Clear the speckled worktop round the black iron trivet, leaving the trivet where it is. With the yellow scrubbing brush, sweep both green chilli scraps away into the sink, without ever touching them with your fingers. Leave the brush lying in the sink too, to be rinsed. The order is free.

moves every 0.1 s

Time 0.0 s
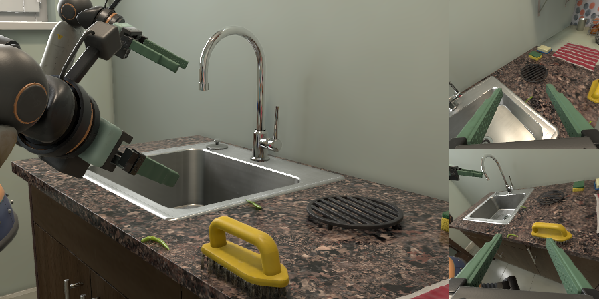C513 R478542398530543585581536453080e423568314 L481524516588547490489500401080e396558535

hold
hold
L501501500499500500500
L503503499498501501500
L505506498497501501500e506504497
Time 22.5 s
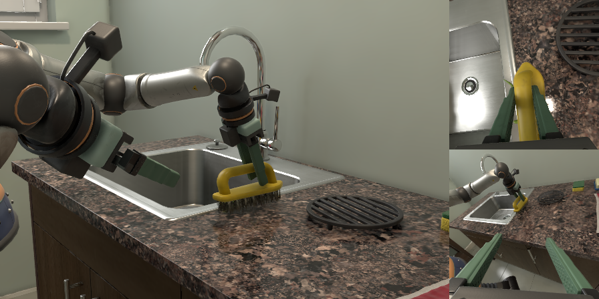C513 R478542397530543585581536453080e423568314 L518581515527591531556511418027e442539531

L484502531
L482503533
L483504531
L483501528501502501500
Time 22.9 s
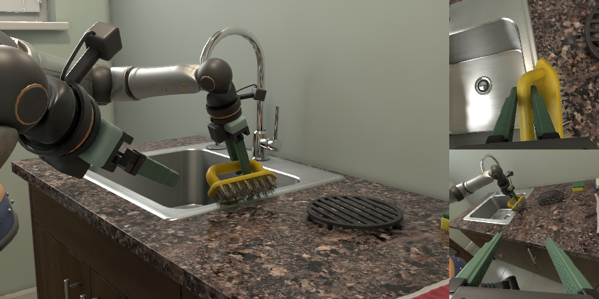C513 R478542398530543585581536453080e423568314 L510582529524591534556516419021e434535537

L484499524501502500500
L488499517501502500500
L494498509
hold
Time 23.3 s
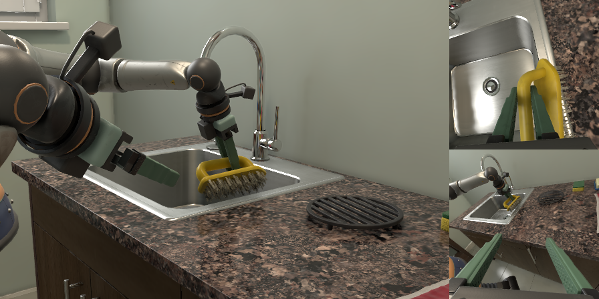C513 R478542398530543585581536453080e423568314 L506581535525591534554517417021e426530542

L500499500
hold
hold
hold
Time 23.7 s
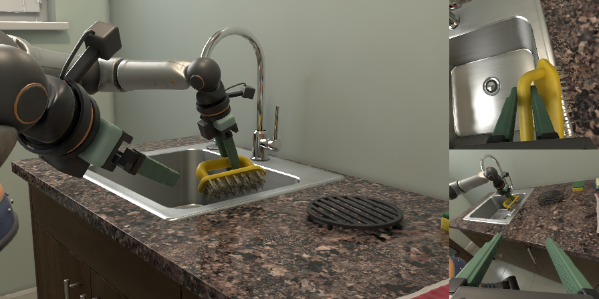C513 R478542398530543585581536453080e423568314 L506581535525591534554517418021e426530542

hold
hold
hold
hold
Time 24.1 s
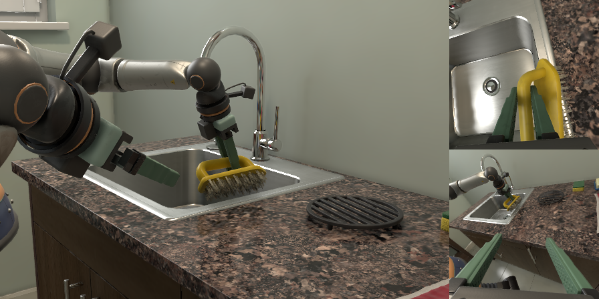C513 R478542398530543585581536453080e423568314 L506581535525591534554517418021e426530542

L496500507501500500500
L490499515502501501500
L484499524504501502500
L480499530506500502500
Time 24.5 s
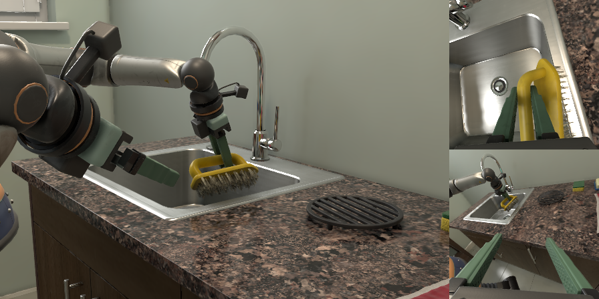C513 R478542398530543585581536453080e423568314 L501581543524589539553521418021e422526543

L477503536508500502500
L476508538509501503500
L478516536509501504500
L479525532508500505500
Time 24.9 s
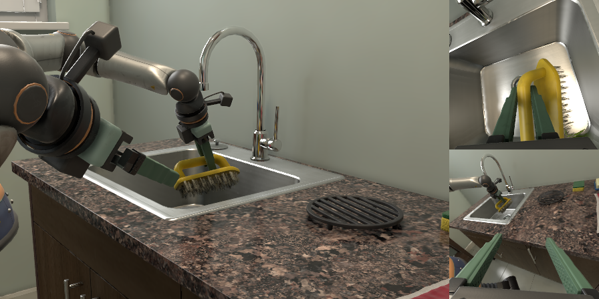C513 R478542398530543585581536453080e423568314 L491586558520584550551535421021e414517545

L484529525507500505500
L488529519507500504500
L491524513505500503500
L495516508503500502500
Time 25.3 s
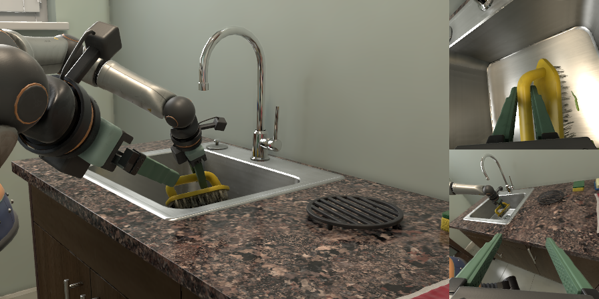C513 R478542398530543585581536453080e423568314 L486597566515581557548545425021e414519545

L497507504
hold
hold
hold
L500506502502500502500
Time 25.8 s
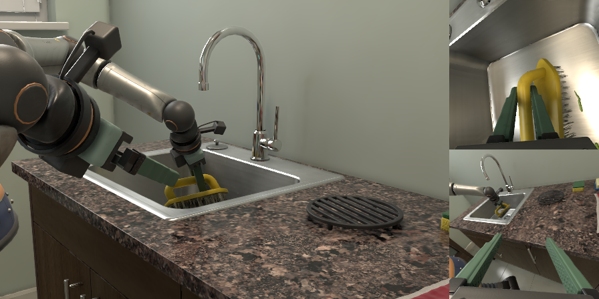C513 R478542398530543585581536453080e423568314 L486598567514580558548545425021e415520545

L500514505505500503500
L499525507507500505500
L499531509509500506500
L499533507508500505500
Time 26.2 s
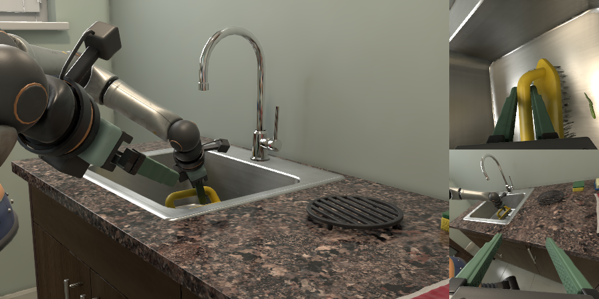C513 R478542398530543585581536453080e423568314 L485608570509575566544556430021e419530544

L500532504506500503500
L500525502503500502500
L500518500501500501500
L500513499
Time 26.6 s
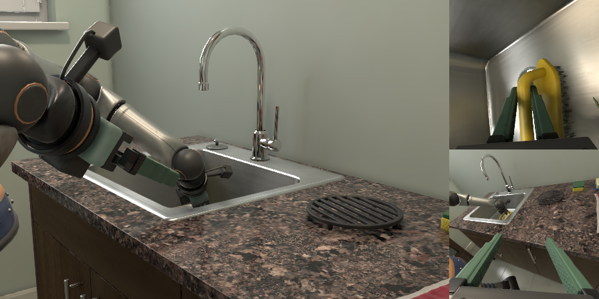C513 R478542398530543585581536453080e423568314 L485619571506571570542562434021e423539540

L500510499
L501510498
hold
hold
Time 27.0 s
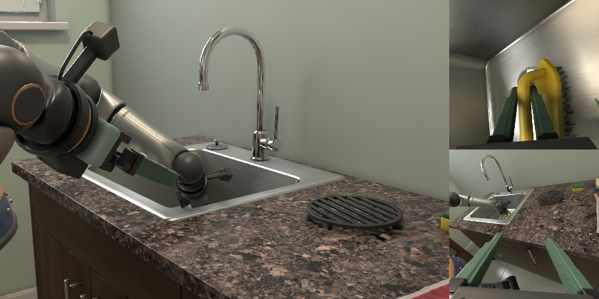C513 R478542397530543585581536453080e423568314 L485620572505570571542563435020e424540540

L500505499499500500500
L500502500500500500513
L500501500
hold
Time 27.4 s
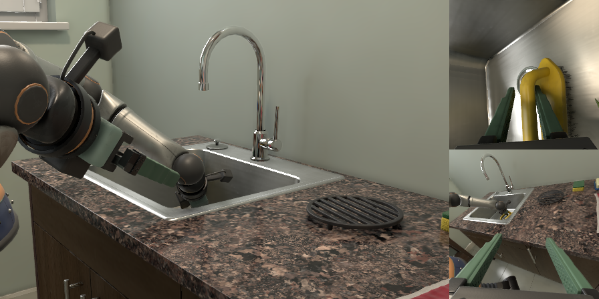C513 R478542398530543585581536453080e423568314 L485620572505570571542563435033e424540540

hold
L501499499499500499503
L504499495496500497500
L507498490493500495505
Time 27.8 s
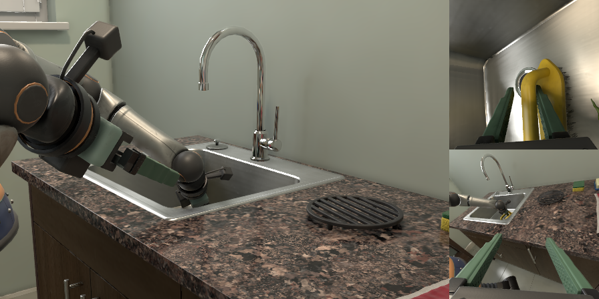C513 R478542398530543585581536453080e423568314 L486620570508572569544559433041e423539540

L510497486490500493500
L510497485489500492506
L508492484489500492500
L505487482490500492507
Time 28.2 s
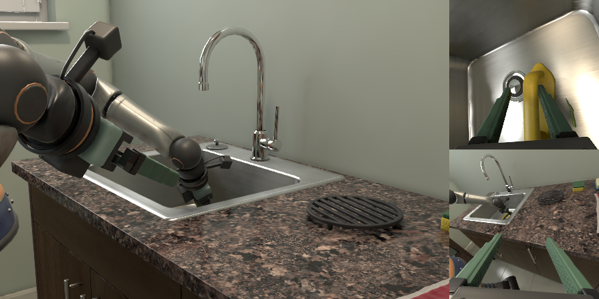C513 R478542398530543585581536453080e423568314 L490617564517581556550542424052e421535542

L500481482492500494500
L496474483493499495506
L493466485493498495500
L490458487493498494507
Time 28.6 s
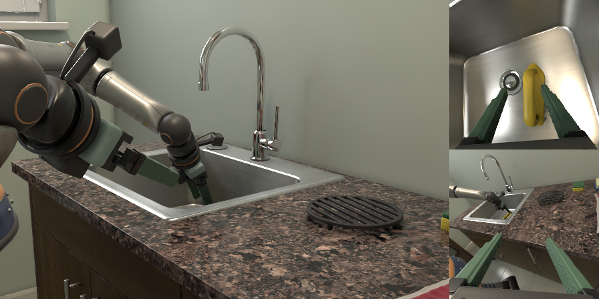C513 R478542398530543585581536453080e423568314 L488605556524585548555529421065e416523545

L489453488492497493500e475454503
L489452490492496493505e474458499
L489451491492496493500e471460496
L489451490493497493505
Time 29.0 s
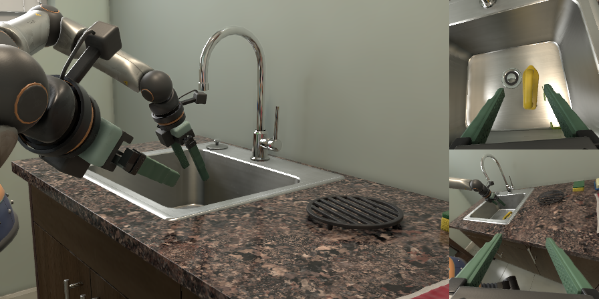C513 R478542398530543585581536453080e423568314 L484583551531586539561513422077e404504545

L490454491493497494500
L491457492493497494500
L493467494495498495500
L495477495497498497500
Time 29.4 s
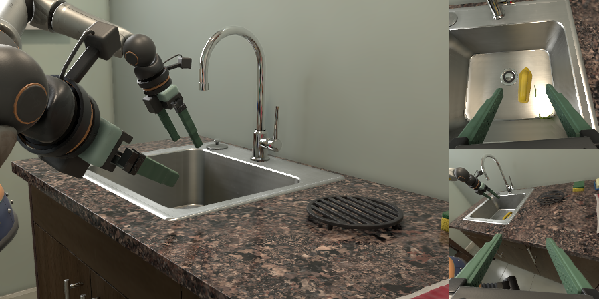C513 R478542398530543585581536453080e423568314 L480566548538586533565501424077e392492541

L498490498498499499500
L500497500
hold
hold
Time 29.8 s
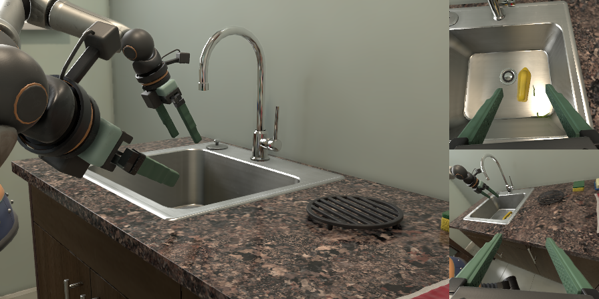C513 R478542398530543585581536453080e423568314 L480565547538587532565500424077e391491540

hold
hold
hold
hold
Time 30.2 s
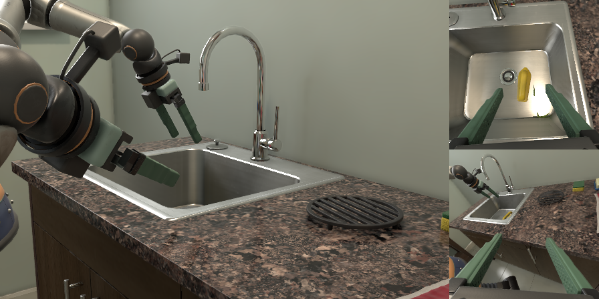C513 R478542398530543585581536453080e423568314 L480565547538587533565500424077e391491540

hold
hold
hold
hold
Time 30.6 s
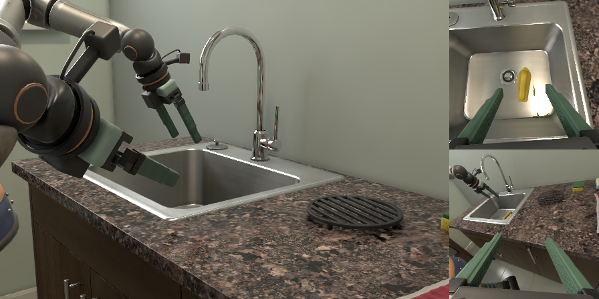C513 R478542398530543585581536453080e423568314 L480565547538587533565500424077e391491540

done
